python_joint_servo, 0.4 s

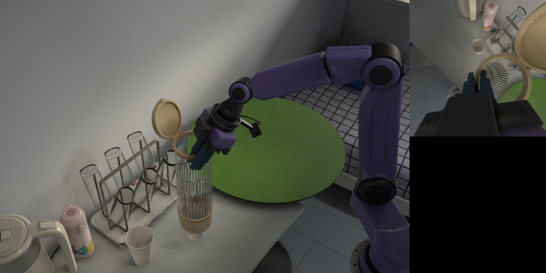R joints 44 -64 7 111 19 37 -51, 463 87 1114, 34 34 -88, 83 -55 11, 13. Camera 5 675 1840, 45 -61 -66, -81 -59 -1
arm.servo_j([0.761, -1.111, 0.121, 1.937, 0.336, 0.653, -0.886])
arm.gripper.move(0.013)

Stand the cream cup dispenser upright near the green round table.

arm.servo_j([0.839, -1.160, 0.135, 1.854, 0.249, 0.692, -0.743])
arm.gripper.move(0.000)
